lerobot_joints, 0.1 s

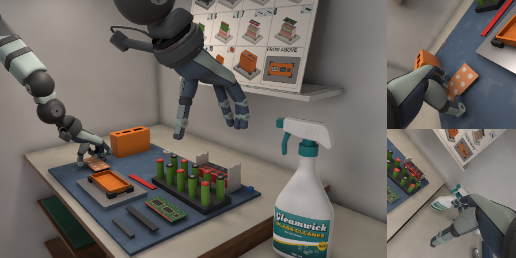R joints 164 -14 -44 113 -45 -20 -2, 473 -306 247, 0 0 -100, 100 0 0, 81, tips 13 -10 103, 18 89 104, 3 90 105, -11 90 102. L joints 139 31 19 128 29 25 -12, 472 232 13, 0 0 -100, -100 -5 0, 26, tips 13 -12 90, 14 -66 91, 5 -37 62, -8 -34 55. Torso joints 711. Base. Camera 192 -672 378, 55 79 -28, 81 -58 -2
{"right_j1.pos": 163.9, "right_j2.pos": -14.5, "right_j3.pos": -43.9, "right_j4.pos": 113.4, "right_j5.pos": -44.9, "right_j6.pos": -20.3, "right_j7.pos": -2.3, "right_grip.pos": 100, "right_thumb_x.pos": 12.5, "right_thumb_y.pos": -10.3, "right_thumb_z.pos": 103.3, "right_index_x.pos": 17.8, "right_index_y.pos": 89.0, "right_index_z.pos": 104.3, "right_middle_x.pos": 3.3, "right_middle_y.pos": 89.6, "right_middle_z.pos": 105.3, "right_ring_x.pos": -10.5, "right_ring_y.pos": 89.9, "right_ring_z.pos": 102.2, "left_j1.pos": 138.7, "left_j2.pos": 30.6, "left_j3.pos": 18.7, "left_j4.pos": 127.6, "left_j5.pos": 28.7, "left_j6.pos": 24.7, "left_j7.pos": -11.6, "left_grip.pos": 33, "left_thumb_x.pos": 13.2, "left_thumb_y.pos": -12.4, "left_thumb_z.pos": 90.4, "left_index_x.pos": 13.6, "left_index_y.pos": -65.8, "left_index_z.pos": 91.3, "left_middle_x.pos": 5.2, "left_middle_y.pos": -36.6, "left_middle_z.pos": 62.2, "left_ring_x.pos": -8.4, "left_ring_y.pos": -33.8, "left_ring_z.pos": 55.4, "t1.pos": 711.1, "forward.pos": 0.0, "left.pos": 0.0, "turn_left.pos": 0.0}

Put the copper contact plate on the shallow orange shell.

{"right_j1.pos": 163.9, "right_j2.pos": -14.4, "right_j3.pos": -43.9, "right_j4.pos": 113.2, "right_j5.pos": -44.9, "right_j6.pos": -20.3, "right_j7.pos": -2.2, "right_grip.pos": 100, "right_thumb_x.pos": 12.5, "right_thumb_y.pos": -10.3, "right_thumb_z.pos": 103.3, "right_index_x.pos": 17.8, "right_index_y.pos": 89.0, "right_index_z.pos": 104.3, "right_middle_x.pos": 3.3, "right_middle_y.pos": 89.6, "right_middle_z.pos": 105.3, "right_ring_x.pos": -10.6, "right_ring_y.pos": 89.9, "right_ring_z.pos": 102.2, "left_j1.pos": 138.5, "left_j2.pos": 30.5, "left_j3.pos": 18.7, "left_j4.pos": 127.5, "left_j5.pos": 28.7, "left_j6.pos": 24.6, "left_j7.pos": -11.5, "left_grip.pos": 14, "left_thumb_x.pos": 13.2, "left_thumb_y.pos": -15.9, "left_thumb_z.pos": 90.3, "left_index_x.pos": 13.6, "left_index_y.pos": -61.2, "left_index_z.pos": 90.3, "left_middle_x.pos": 5.2, "left_middle_y.pos": -36.6, "left_middle_z.pos": 59.2, "left_ring_x.pos": -8.4, "left_ring_y.pos": -33.8, "left_ring_z.pos": 52.4, "t1.pos": 711.0, "forward.pos": -0.1, "left.pos": 0.1, "turn_left.pos": 0.0}
